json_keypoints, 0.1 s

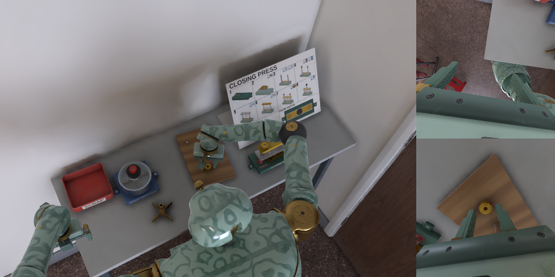R 510 -155 50, 0 0 -100, 50 87 0, 42. L 335 399 231, 0 0 -100, 0 -100 0, 110. Base. Camera -220 235 1559, 47 -25 -85, -42 -91 3
{"right": {"points": [509.9, -154.6, 169.7, 494.5, -181.4, 49.7, 525.2, -127.8, 49.7]}, "left": {"points": [334.1, 399.2, 351.3, 334.6, 334.5, 231.1, 334.7, 464.5, 231.4]}, "base": [0.0, 0.0, 0.000]}

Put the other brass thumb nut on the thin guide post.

{"right": {"points": [510.3, -154.6, 154.2, 494.8, -181.4, 34.2, 525.7, -127.7, 34.2]}, "left": {"points": [334.4, 399.2, 351.1, 334.9, 334.4, 230.9, 334.9, 464.4, 231.2]}, "base": [0.0, 0.1, 0.000]}
